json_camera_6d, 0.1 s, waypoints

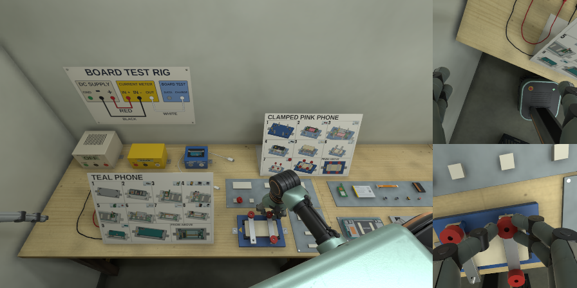R 207 272 791, 0 65 76, 99 9 -8, 16, tips 0 -17 145, 12 16 146, -12 17 146. L -524 212 508, -6 52 85, 94 -26 22, 126, tips 0 75 145, 12 -74 147, -12 -74 147. Base. Head -20 49. Camera 833, 0 -65 -76
{"right": {"position": [0.207, 0.272, 0.791], "rotation": [0.116, -0.754, 0.647, 0.993, 0.087, -0.077], "gripper": 0.016, "thumb": [0.000, -0.017, 0.145], "index": [0.012, 0.016, 0.146], "middle": [-0.012, 0.017, 0.146]}, "left": {"position": [-0.524, 0.212, 0.508], "rotation": [-0.335, -0.815, 0.473, 0.940, -0.257, 0.222], "gripper": 0.126, "thumb": [0.000, 0.075, 0.145], "index": [0.012, -0.074, 0.147], "middle": [-0.012, -0.074, 0.147]}, "base": [0.000, 0.000, 0.000], "head": [-0.347, 0.856]}

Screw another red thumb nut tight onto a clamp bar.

{"right": {"position": [0.207, 0.272, 0.791], "rotation": [0.336, -0.713, 0.615, 0.942, 0.258, -0.215], "gripper": 0.002, "thumb": [0.000, 0.006, 0.134], "index": [0.012, 0.000, 0.139], "middle": [-0.012, -0.002, 0.138]}, "left": {"position": [-0.524, 0.212, 0.508], "rotation": [-0.335, -0.809, 0.483, 0.941, -0.258, 0.220], "gripper": 0.126, "thumb": [0.000, 0.075, 0.145], "index": [0.012, -0.074, 0.147], "middle": [-0.012, -0.074, 0.147]}, "base": [0.000, 0.000, 0.001], "head": [-0.345, 0.857]}
